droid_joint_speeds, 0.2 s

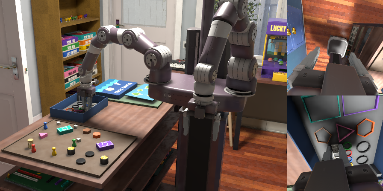R joints 103 62 16 70 0 32 -104, -44 -655 24, 0 0 -100, 3 -100 0, 24. L joints -14 18 18 110 0 33 14, 400 104 214, 0 0 -100, 0 -100 0, 94. Torso joints 793. Base. Camera 1451 322 738, -87 -36 -34, -39 92 2

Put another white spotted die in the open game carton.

[0.00, -0.24, 0.00, 0.16, 0.00, 0.08, 0.00, 0.75, 0.01, 0.00, 0.00, 0.00, 0.00, 0.00, -0.01, 0.00, 0.000, 0.000, 0.000, 0.00]
